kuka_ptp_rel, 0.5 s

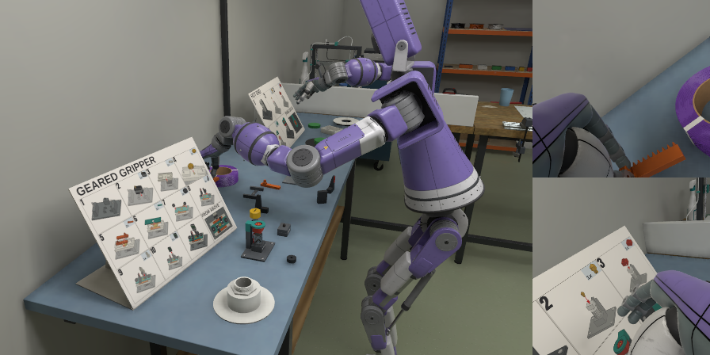R joints 108 87 -84 131 -142 76 -44, 498 -370 226, 66 24 -71, 34 -94 0, 83, tips 15 -2 124, 24 95 125, 7 96 125, -10 40 66. L joints 77 34 -45 77 40 -71 27, 652 222 68, 0 0 -100, -100 3 0, 0, tips 15 -39 124, 17 -55 125, 7 -44 63, -10 -43 56. Torso joints 473. Base. Camera 31 1462 657, 29 -87 -39, -95 -32 0

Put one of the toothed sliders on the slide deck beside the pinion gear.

R: PTP_REL {A1 0.00, A2 -0.06, A3 0.01, A4 -0.02, A5 -0.01, A6 0.04, A7 0.01}
R: GRIP(82.3)
L: PTP_REL {A1 -1.28, A2 -1.38, A3 -0.93, A4 23.21, A5 -4.65, A6 -17.67, A7 16.28}
